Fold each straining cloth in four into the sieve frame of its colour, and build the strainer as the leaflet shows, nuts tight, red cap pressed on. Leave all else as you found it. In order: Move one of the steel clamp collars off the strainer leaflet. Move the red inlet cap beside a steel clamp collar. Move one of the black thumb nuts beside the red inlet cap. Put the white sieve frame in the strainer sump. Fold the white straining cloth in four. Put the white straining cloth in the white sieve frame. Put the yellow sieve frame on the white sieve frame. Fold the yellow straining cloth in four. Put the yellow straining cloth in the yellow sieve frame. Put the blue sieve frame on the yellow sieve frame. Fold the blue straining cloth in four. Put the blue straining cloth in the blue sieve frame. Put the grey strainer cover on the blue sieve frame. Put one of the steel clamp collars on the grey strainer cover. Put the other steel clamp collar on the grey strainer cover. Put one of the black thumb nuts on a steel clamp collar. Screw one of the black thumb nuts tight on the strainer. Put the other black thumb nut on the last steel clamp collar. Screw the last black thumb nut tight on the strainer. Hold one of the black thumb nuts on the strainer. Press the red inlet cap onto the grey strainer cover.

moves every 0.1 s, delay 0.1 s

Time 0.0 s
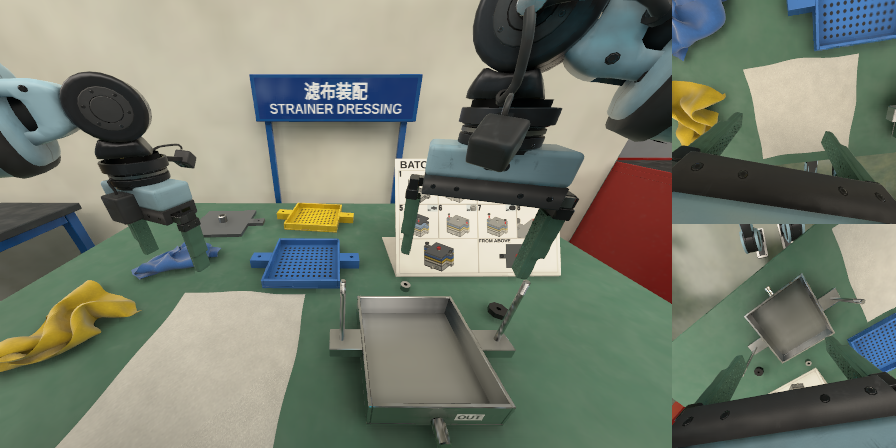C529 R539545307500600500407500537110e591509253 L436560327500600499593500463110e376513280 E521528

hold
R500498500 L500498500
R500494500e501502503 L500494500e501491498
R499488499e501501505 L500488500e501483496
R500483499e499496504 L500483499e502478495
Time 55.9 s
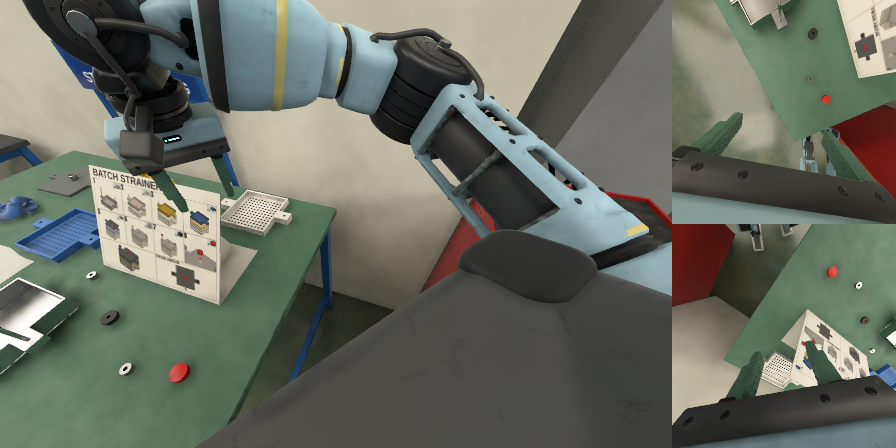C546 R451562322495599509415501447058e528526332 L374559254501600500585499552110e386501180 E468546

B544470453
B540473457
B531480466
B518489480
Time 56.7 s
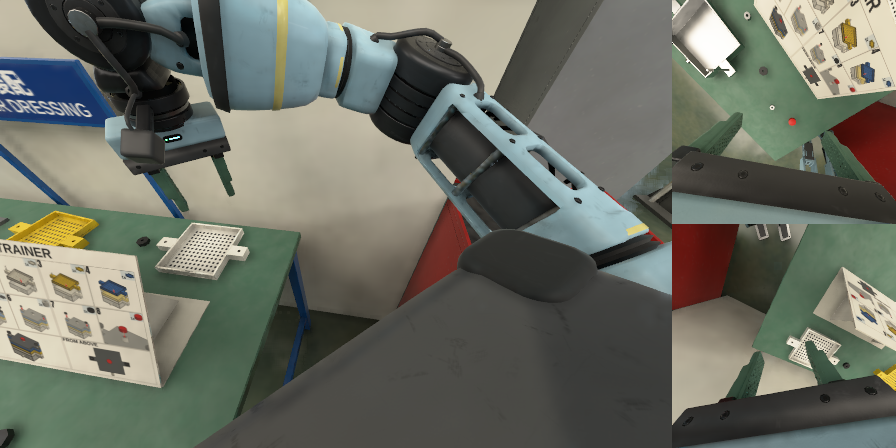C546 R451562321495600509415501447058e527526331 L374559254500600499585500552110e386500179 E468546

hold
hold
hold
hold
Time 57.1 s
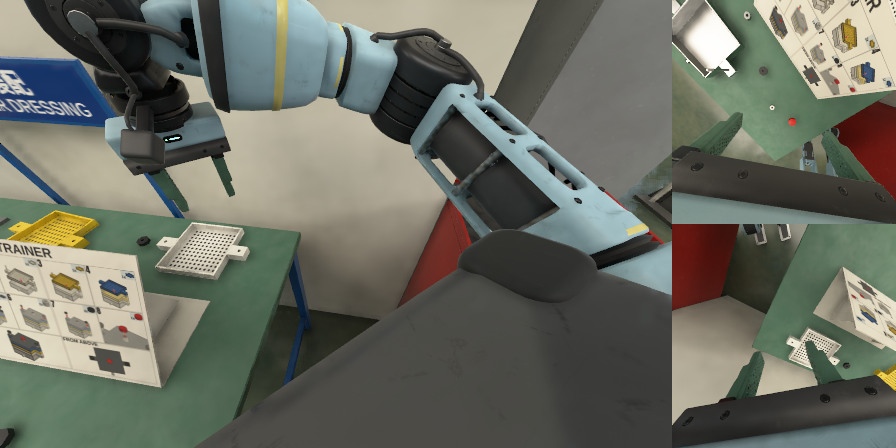C546 R451562321495600509415501447058e527526330 L374559254501600499585500552110e386500178 E468546

hold
hold
B503500502
B515499509
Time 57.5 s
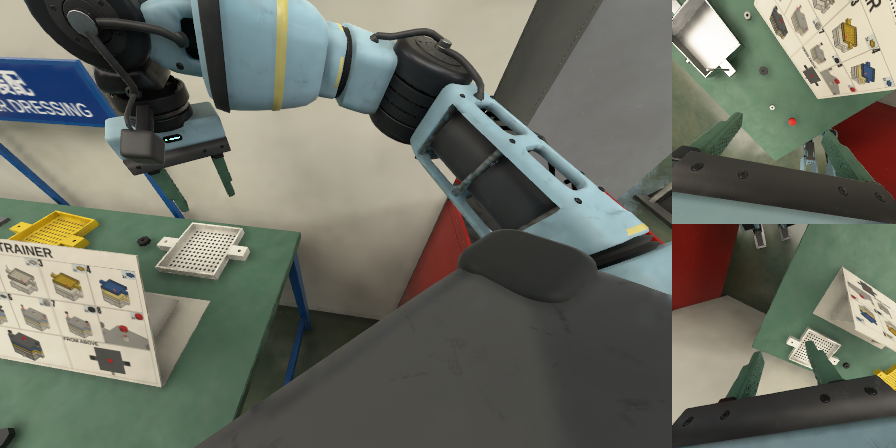C546 R451562321495600509415501447058e527526330 L374559254500600499585500552110e386500178 E468546

B531497517
B544496525
B549496528
B547497526
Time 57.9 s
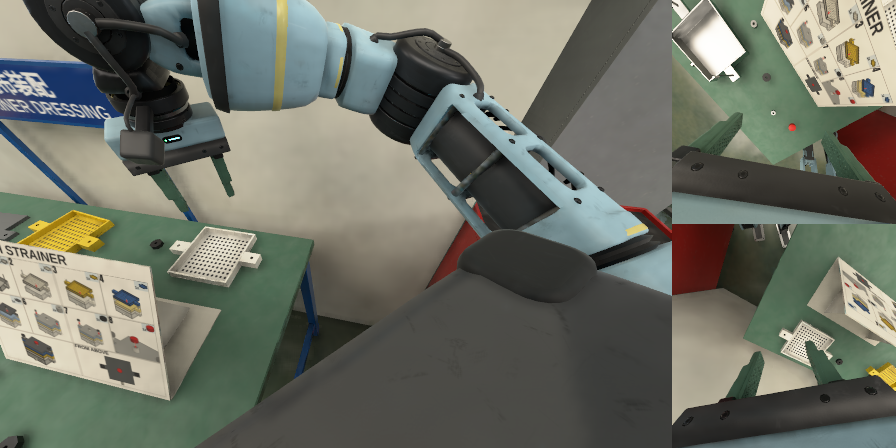C546 R451562321495600509415501447058e527526330 L374559254500600499585500552110e386500177 E468546

B537497520
B520498512
B507499509
B507499517
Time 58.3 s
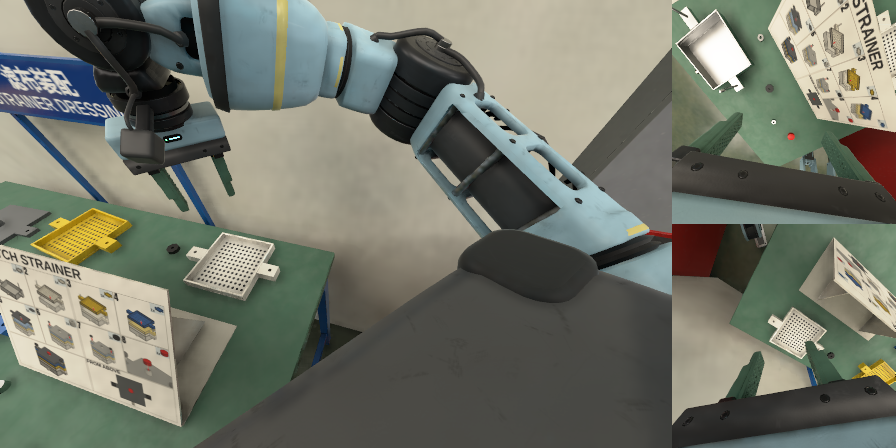C547 R451562321496600508415501447058e528526329 L375560254501600499585500552110e387500177 E468546

B515498534
B525497550
B531497560
B533497563
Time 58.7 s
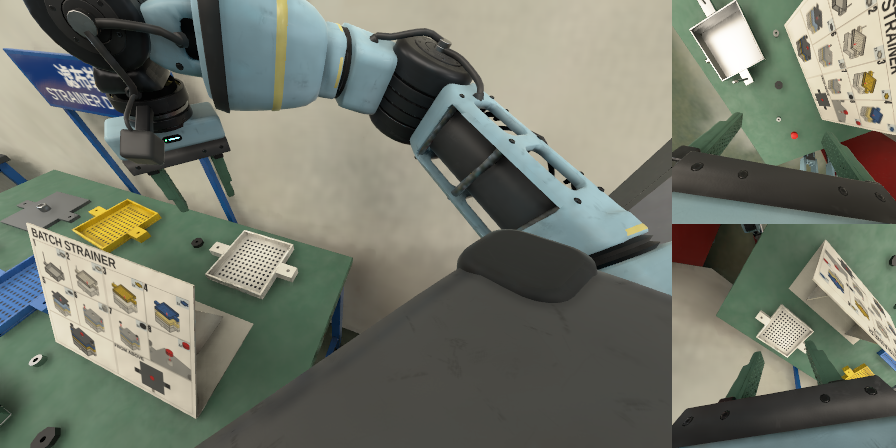C546 R451562321495600509415501447058e527526330 L374559254500600499585500552110e386500178 E468546

B530497559
B524497549
B516498533
B507499515
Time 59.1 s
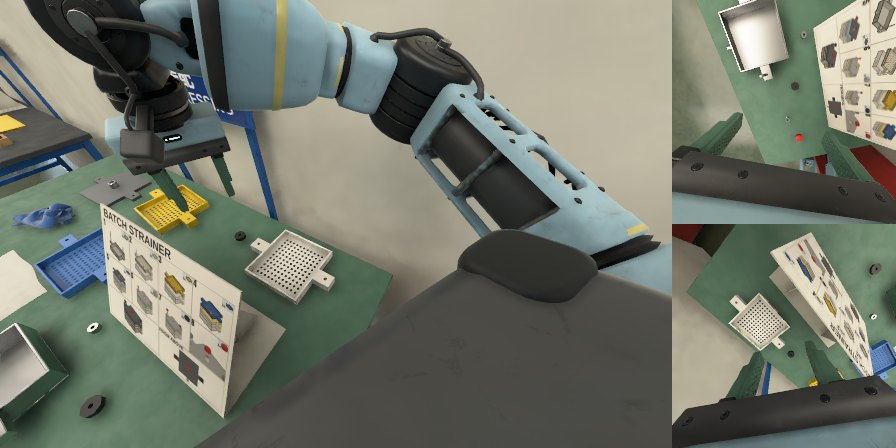C546 R451562321496600509415501447058e529526329 L374559254501600499585500552110e386500179 E468546

B502499510
B500499519
B501499535
B503499550
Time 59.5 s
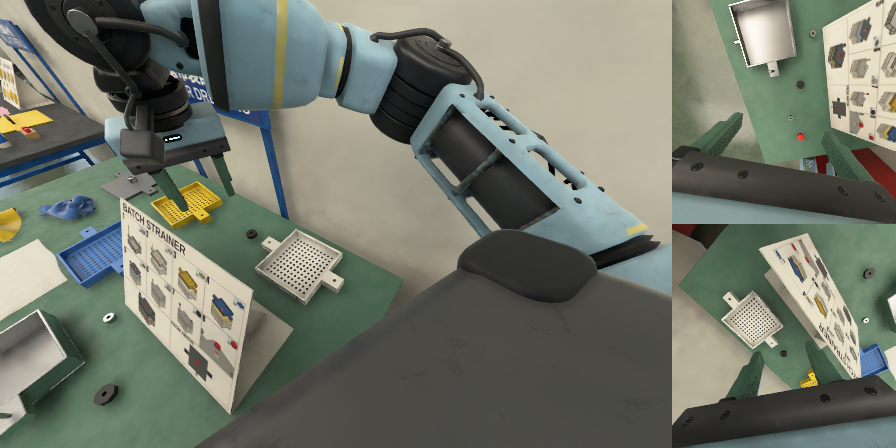C546 R451562321495600509415501447058e527526331 L374559254500600499585500552110e386500178 E468546

B505499561
B505499568
B505499570
B505498569
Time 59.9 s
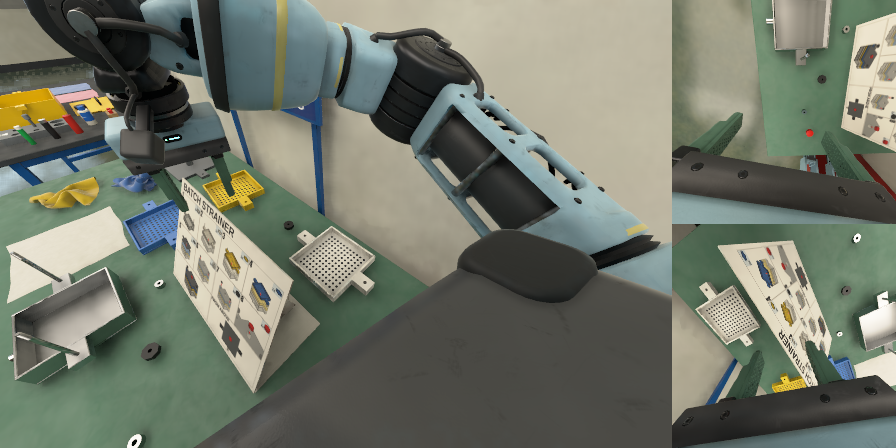C546 R451562321495600509415501447058e530526330 L374559254501600499585500552110e385500181 E468546

B505498563
B504499554
B503499542
B502500528
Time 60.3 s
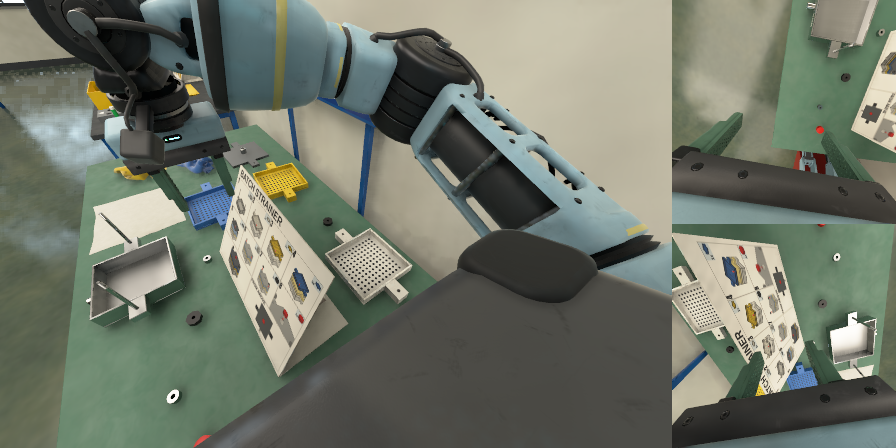C546 R451562321496600509415501447058e527526330 L374559254501600499585500552110e386501178 E468546

B500500513
hold
hold
hold
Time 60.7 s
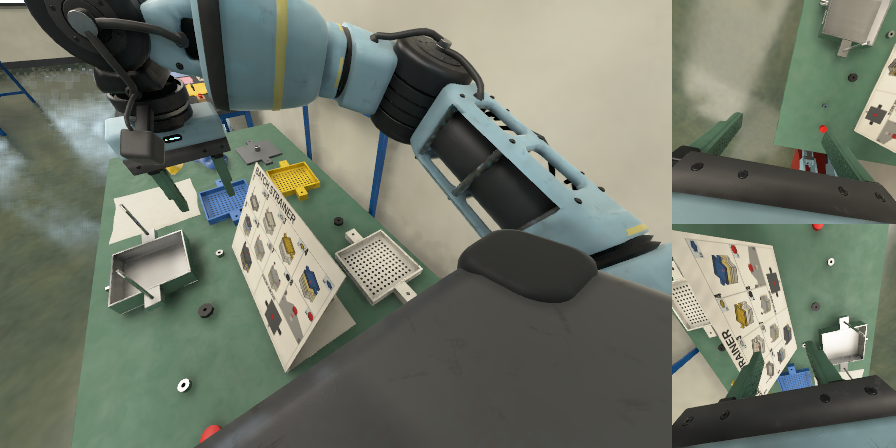C546 R451562321495600509415501447058e527526331 L374559254500600499585500552110e386500178 E468546

hold
hold
hold
hold
R502500506
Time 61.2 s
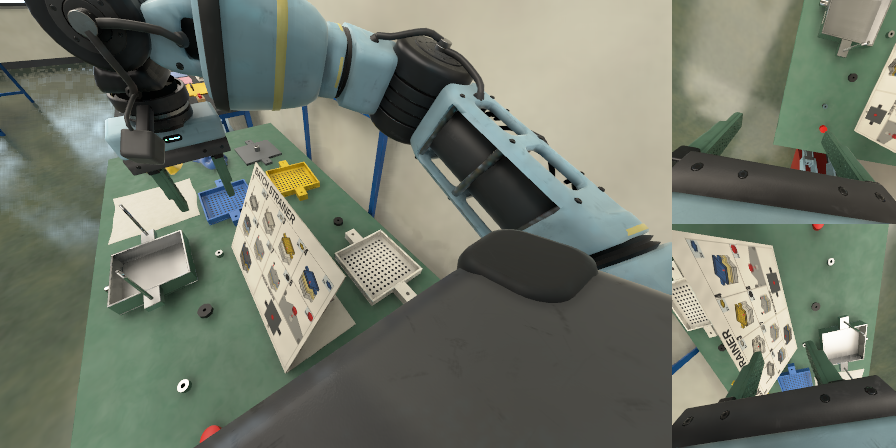C546 R451562321495600509415501447058e527526331 L374559254501600499585500552110e386500178 E468546

R504501514499501500500
R507502523
R509503530499501499500
R512503537499502499500
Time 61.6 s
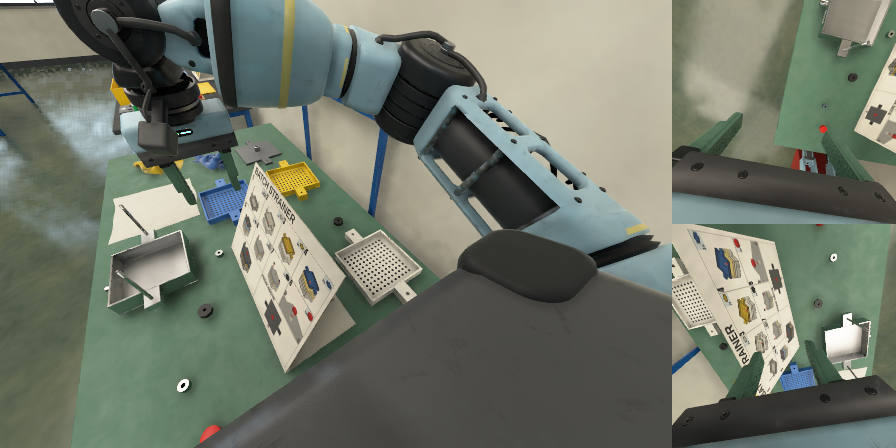C546 R453563329496600508415500448058e530527332 L374559254501600499585500552110e386500178 E468546

R513503541499502499500
R514503542498502500500
R515503540498502500500
R519504539499502499500
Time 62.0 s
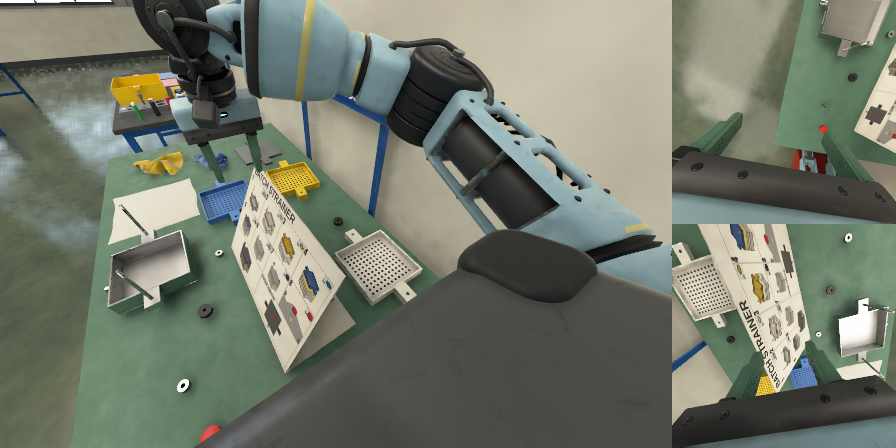C546 R459564346497600505413499451058e535530335 L374559254501600499585500552110e386500178 E468546

R522506537499502499500
R526507535
R529507533499501499500
R531507532499502499500
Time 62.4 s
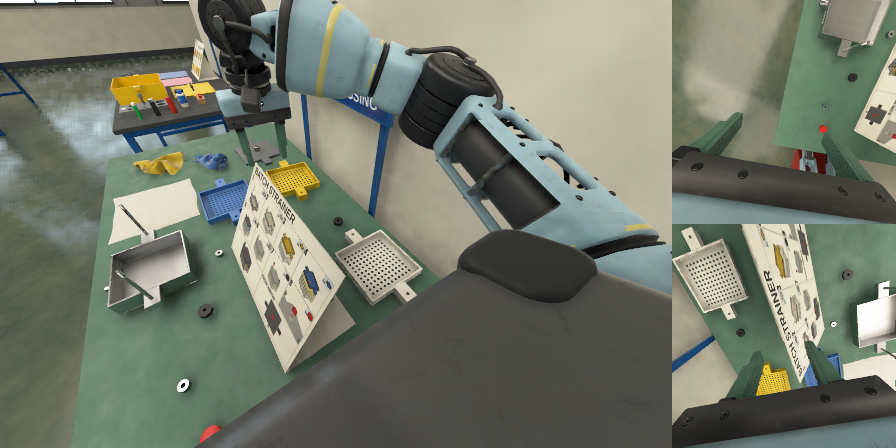C546 R470567362498600503412500453058e542532337 L374559254501600499585500552110e386500178 E468546

R531507531
R531507531499501499500
R531508530499502499500
R527507526
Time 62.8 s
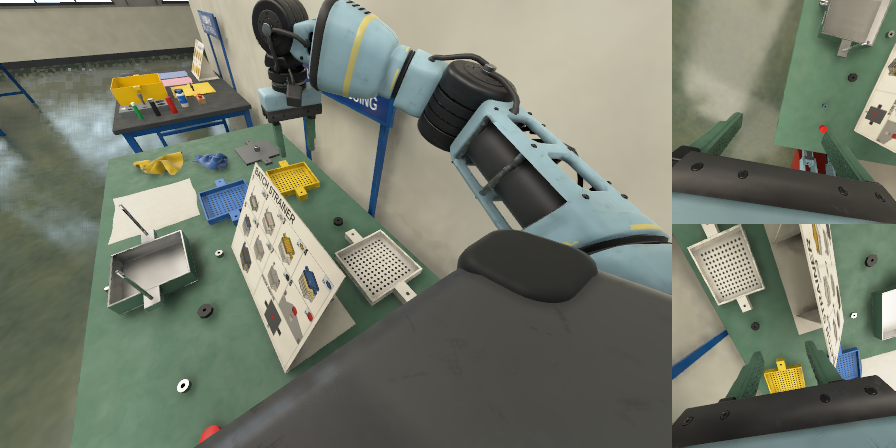C546 R483570376499600501411500455058e550534339 L374559254501600499585500552110e386500178 E468546

R522505521499501500500
R515503515
R509502509
R504501504
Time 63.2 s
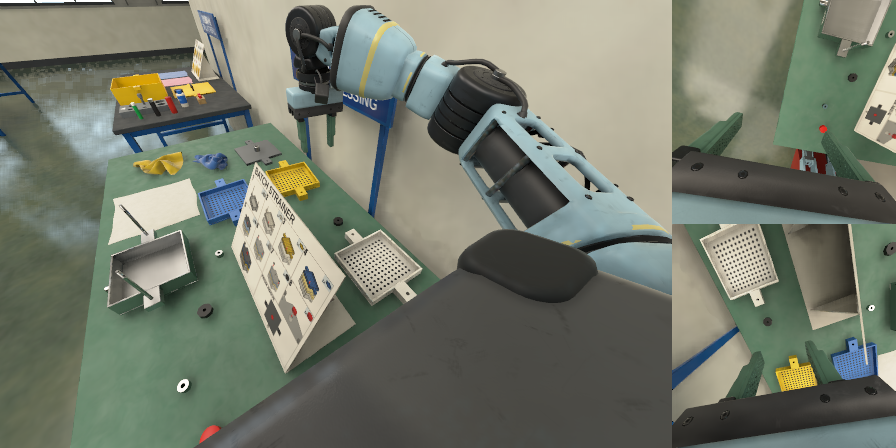C546 R492572384499600500410499456058e552535339 L374559254500600499585500552110e386500178 E468546

hold
hold
R501506502
R503514503501500500500
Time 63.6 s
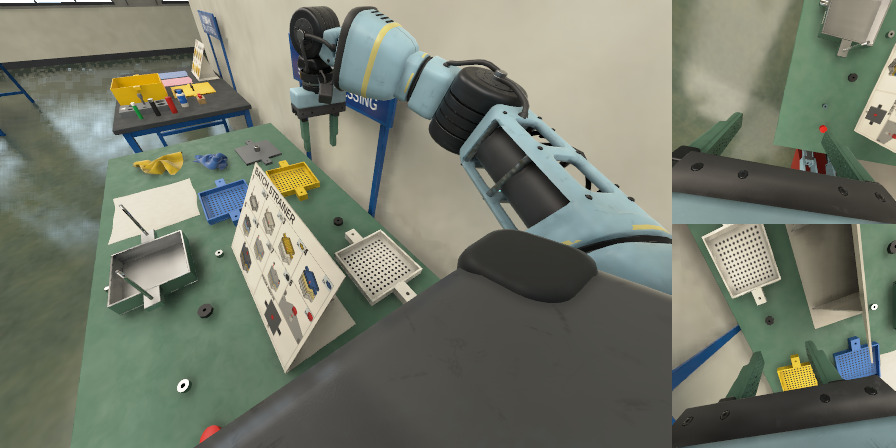C546 R492572384499600500410500456058e553536340 L374559254500600499585500552110e386500178 E468546

R505523504
R507530505502501501500
R509537507503501501500
R510542508503500501500
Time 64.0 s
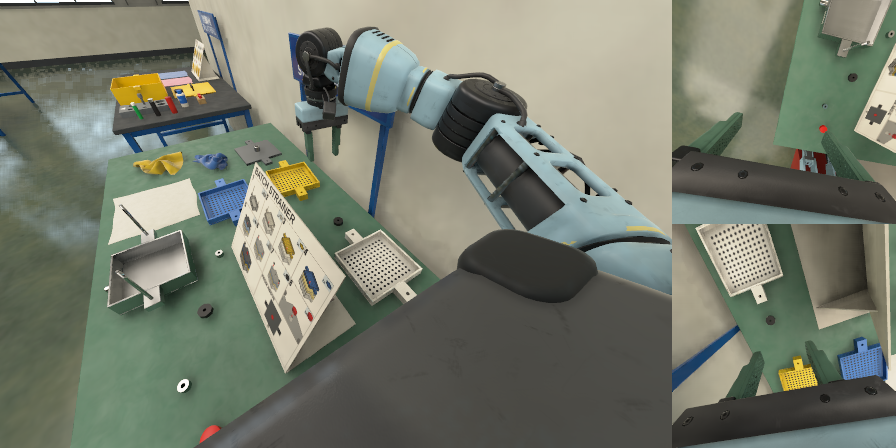C546 R494581386499600502410500456058e556540340 L374559254501600499585500552110e386500178 E468546

R510544508502500501500
R509543507502500501500
R509543507502500501500e510516500
R508544506502500501500
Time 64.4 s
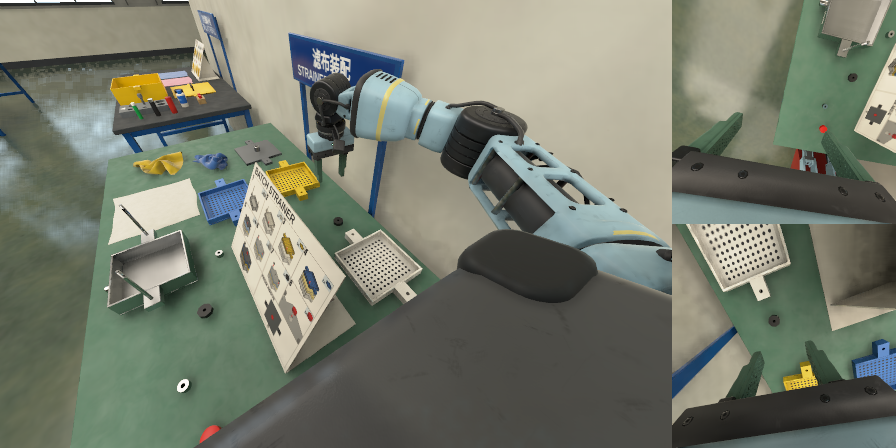C546 R499602390498600506410500456058e563550341 L374559254501600499585500552110e386500178 E468546

R507544505
R506544505
R505544505
R505543505
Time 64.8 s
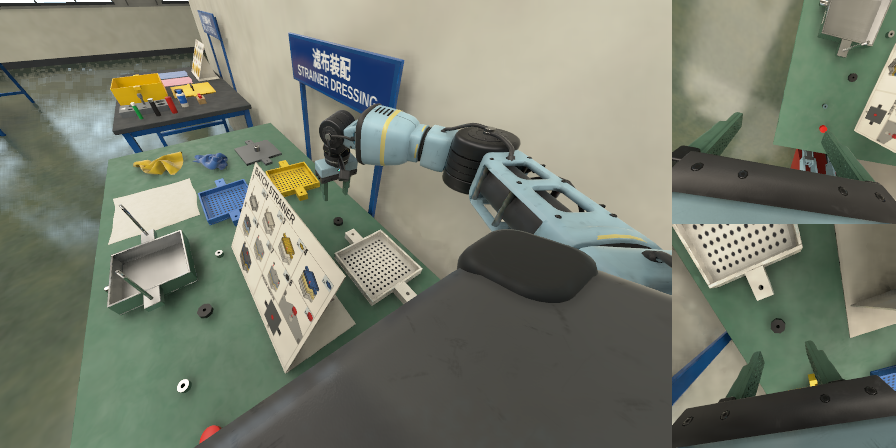C546 R502619392497600507410501457058e564557341 L374559254500600499585500552110e386500178 E468546

R505538504
R504531503
R502521502
R501513501
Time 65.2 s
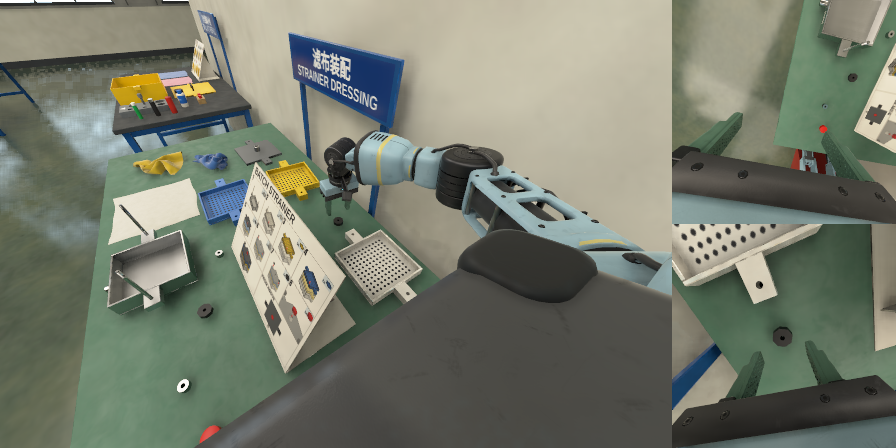C546 R504637393497600507410501457058e561565339 L374559254500600499585500552110e386500178 E468546

R501506501
hold
hold
hold
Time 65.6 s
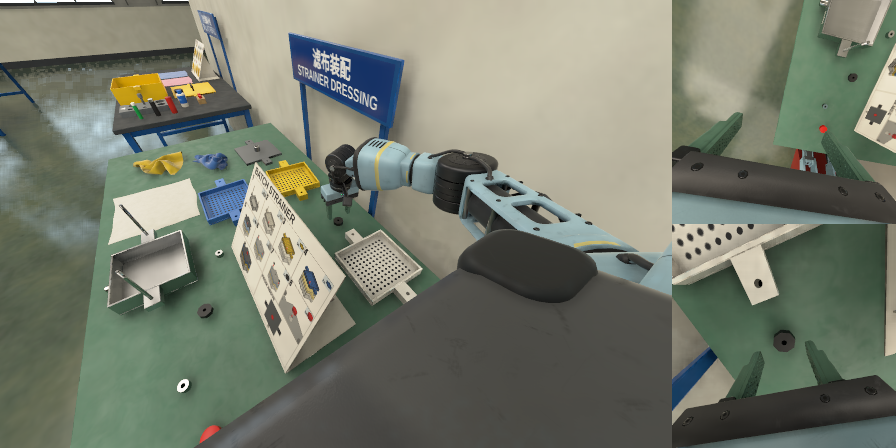C546 R504639394497600507410501456058e561566339 L374559254500600499585500552110e386500178 E468546

R500502500
R500505500
R499509500
R499511501
R499513501
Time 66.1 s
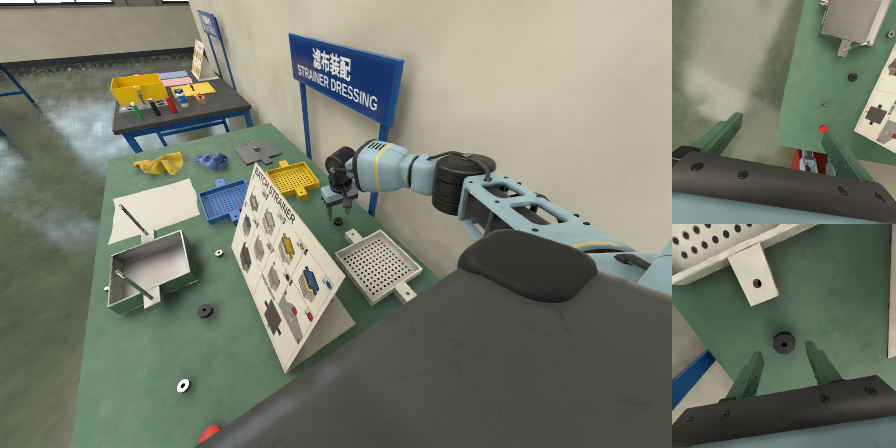C546 R504642394497600507410500457058e560567339 L374559254500600499585500552110e386500178 E468546

R498514501
R499513501500500501500
R499511500
R499507500
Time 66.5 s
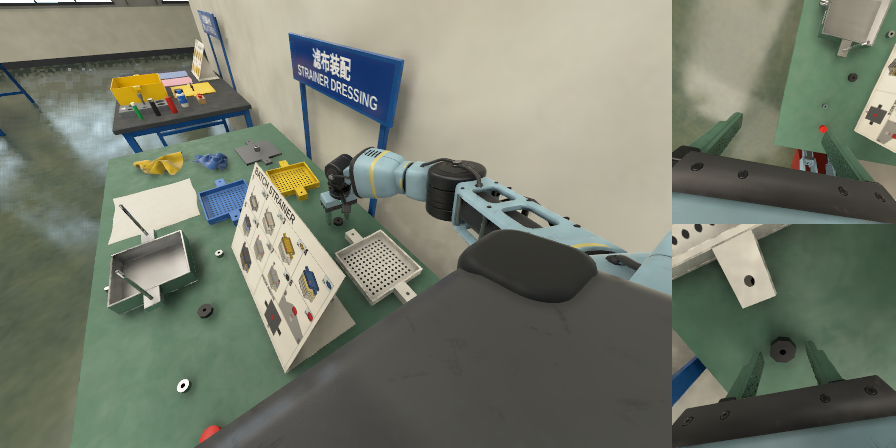C546 R504648394496600507410500457058e558571338 L374559254501600499585500552110e386500178 E468546

R499505500500499500500
hold
hold
hold
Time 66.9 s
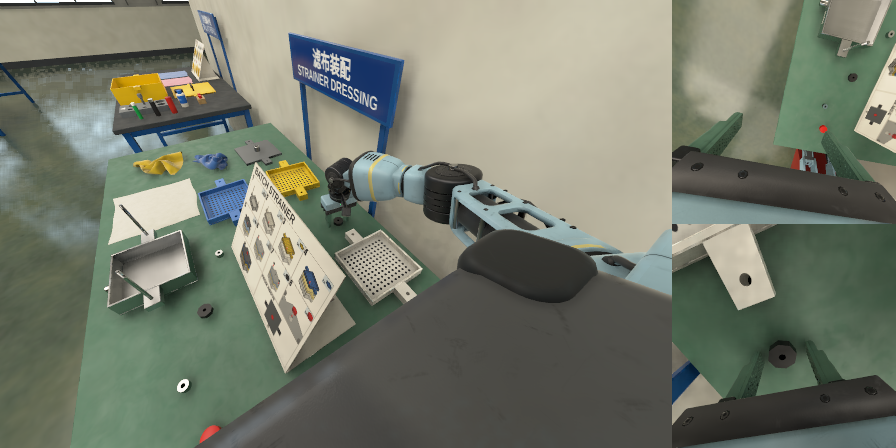C546 R504650394496600507410500456058e557571338 L374559254500600499585500552110e386500178 E468546

R500500500500500500493
R500500500
hold
R500500500500500500493
hold
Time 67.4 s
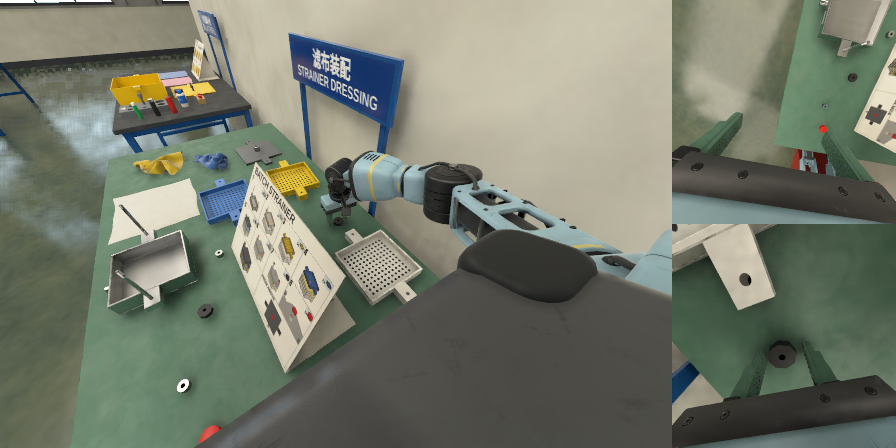C546 R504650394496600507410500456051e557571338 L374559254500600499585500552110e386500178 E468546

R500500500500500500493
hold
R500500500500500500493
hold
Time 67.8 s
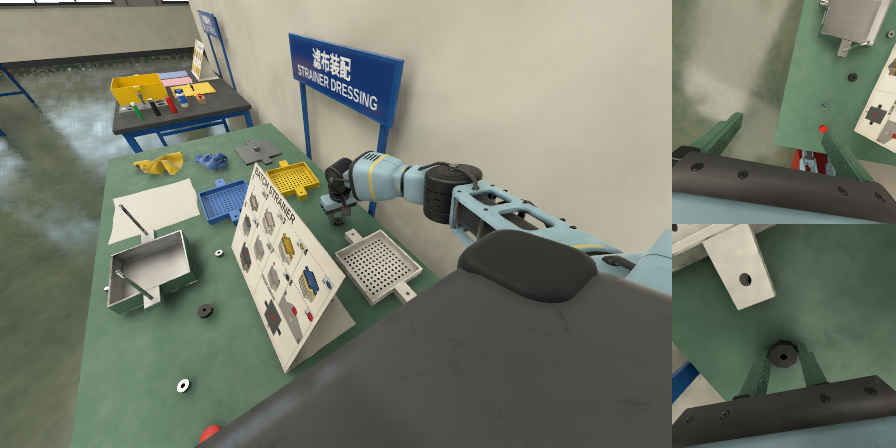C546 R504650394496600507410500456035e557571338 L374559254501600499585500552110e386500178 E468546

hold
hold
R500500500500500500493
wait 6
R500492499
R500484499
R499474498
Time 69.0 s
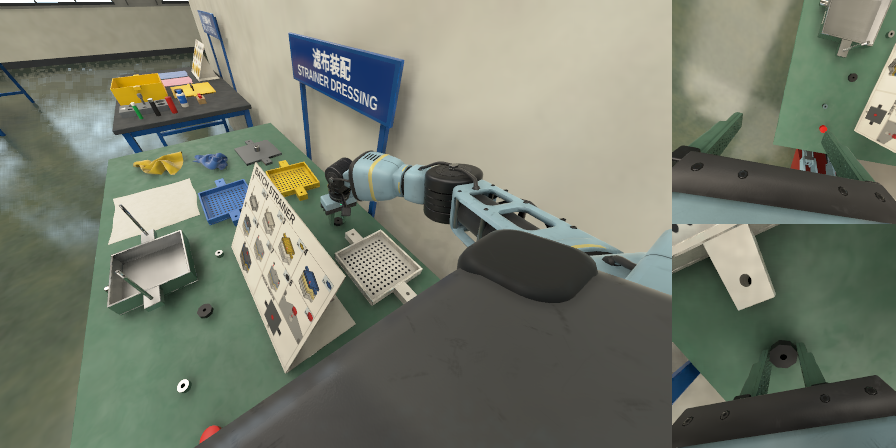C546 R504647394496600507410500456035e559570338 L374559254501600499585500552110e386500178 E468546

R499466497
R499458497
R498453496
R496451495
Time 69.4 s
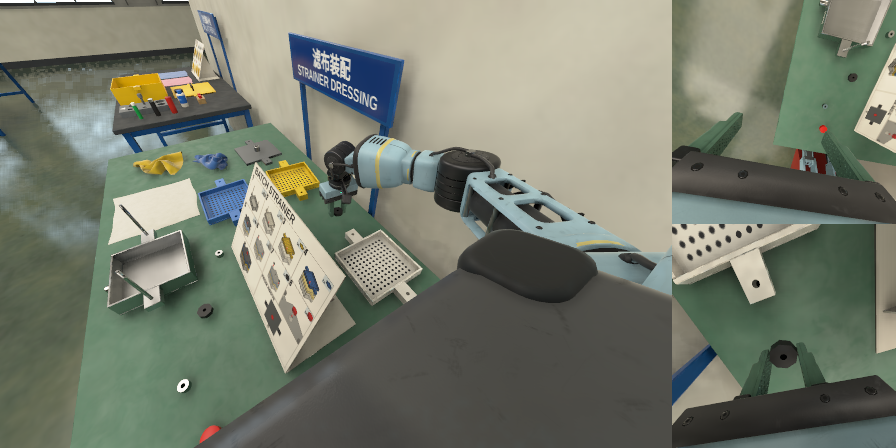C546 R503634393496600507410500456035e562564340 L374559254501600499585500552110e386500178 E468546

R495451494
R493452493
R491453492
R490453492
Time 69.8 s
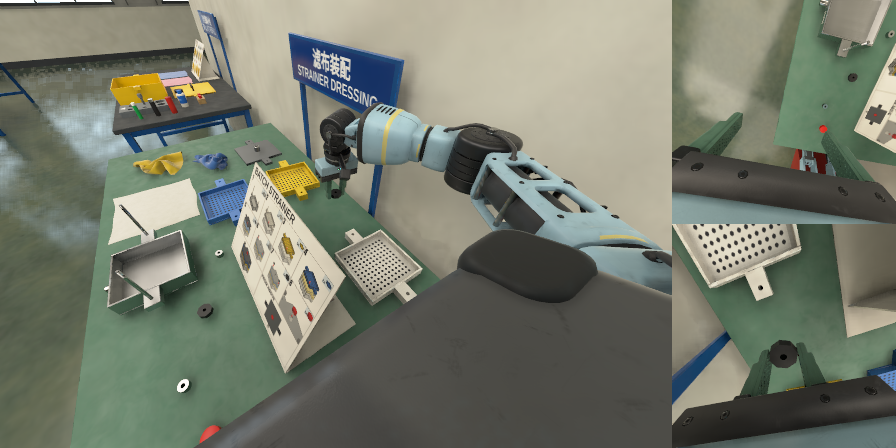C546 R500610390496600507410500456035e565552341 L374559254501600499585500552110e386500178 E468546

R490453492e494475500
R489452492
R489452491
R489455491
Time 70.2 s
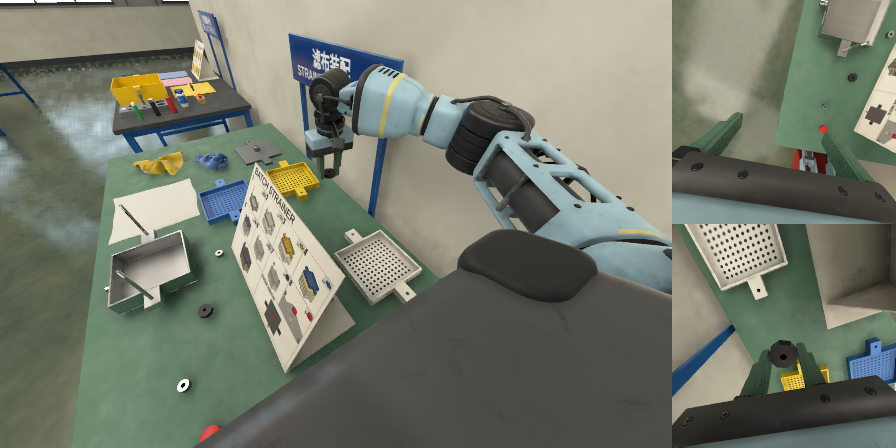C546 R496592387496600507410500456035e562545341 L374559254500600499585500552110e386500178 E468546

R488456490
R487461486
R484468480
R481478473
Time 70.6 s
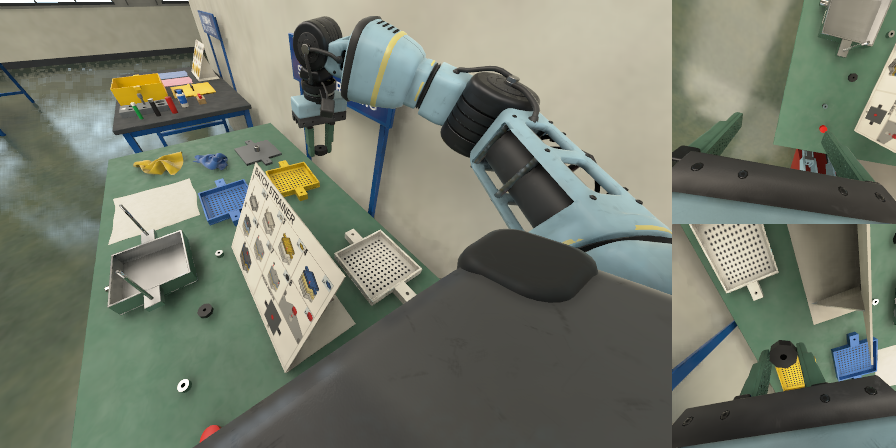C546 R490572381496600507410500456035e557535340 L374559254500600499585500552110e386500178 E468546

R478486467500499500500
R475493462
R474497459500499500500
R474499458
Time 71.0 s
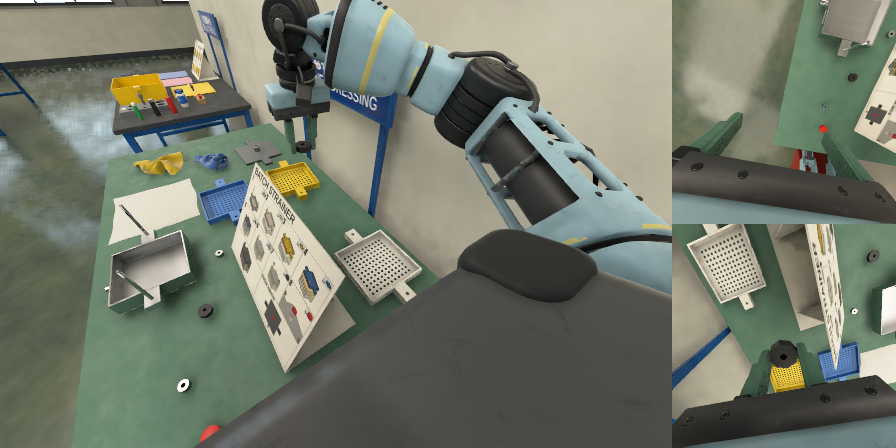C546 R482566369496600507411500455035e553533339 L374559254500600499585500552110e386500178 E468546

R474498458499499500500
R474498459499499500500
R474498459500499500500
R473498458500499500500e476491493
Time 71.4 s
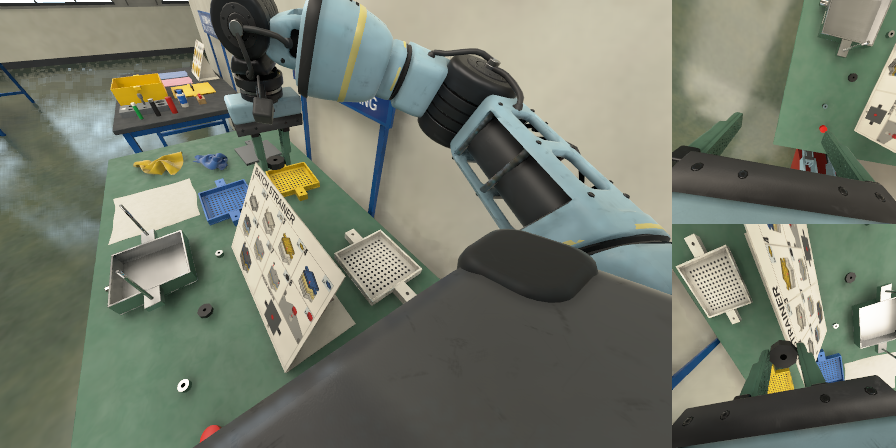C546 R469566348496600507411500454035e544531337 L374559254500600499585500552110e386500178 E468546

R474498459500499500500
R478499465500499500500
R482499471
R487499480
